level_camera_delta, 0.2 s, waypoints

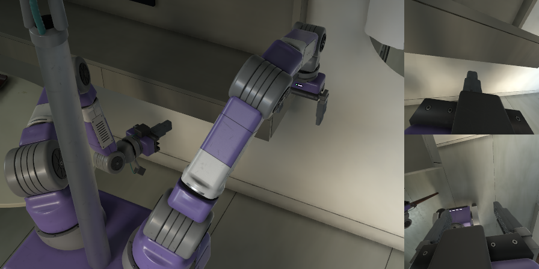R 215 1139 1214, 0 100 0, 90 0 -44, 94. L -136 1409 1450, 70 10 71, 72 -9 -69, 0. Camera 1973, -2 71 71, 100 2 0

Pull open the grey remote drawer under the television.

R500500500 L503509508516496492501
